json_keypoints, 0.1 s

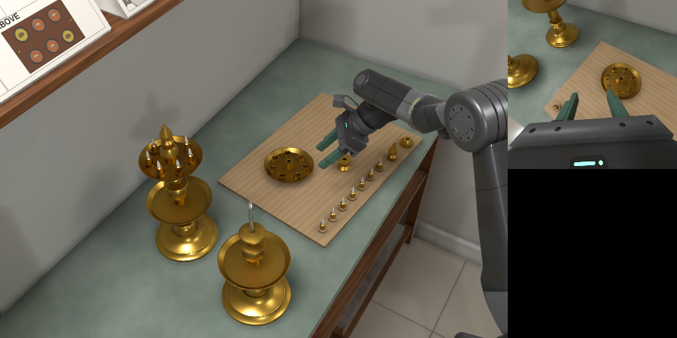R 550 -420 949, 61 22 -76, 33 -94 -1, 53. Base. Camera 346 550 1912, 26 -65 -72, -94 -34 -4
{"arm": {"points": [476.6, -446.3, 1040.2, 537.5, -385.5, 948.9, 561.8, -454.5, 948.5]}, "base": [0.0, 0.0, 0.000]}

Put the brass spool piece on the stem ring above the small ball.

{"arm": {"points": [457.3, -484.5, 1021.5, 524.6, -431.4, 929.9, 540.9, -502.7, 929.8]}, "base": [0.0, -0.1, 0.000]}
